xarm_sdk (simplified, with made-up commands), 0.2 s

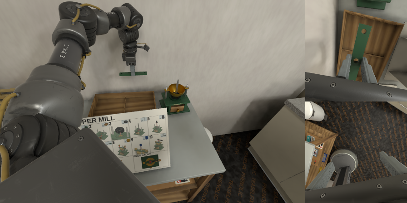R 516 -369 1165, 0 0 -100, 0 -100 0, 110. L 546 596 1089, 0 0 -100, -70 -71 0, 24. Base. Head 42 44. Camera 112 55 1519, 53 48 -70, 67 -74 0
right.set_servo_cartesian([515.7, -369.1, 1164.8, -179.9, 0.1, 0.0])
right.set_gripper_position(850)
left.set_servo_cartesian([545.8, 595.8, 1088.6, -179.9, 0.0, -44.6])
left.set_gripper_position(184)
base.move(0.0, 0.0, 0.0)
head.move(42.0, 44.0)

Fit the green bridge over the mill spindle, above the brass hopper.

right.set_servo_cartesian([514.7, -368.8, 1165.5, -180.0, 0.0, 0.0])
left.set_servo_cartesian([545.1, 596.1, 1089.6, -179.9, -0.1, -44.6])
left.set_gripper_position(4)
base.move(0.0, 0.0, -6.4)
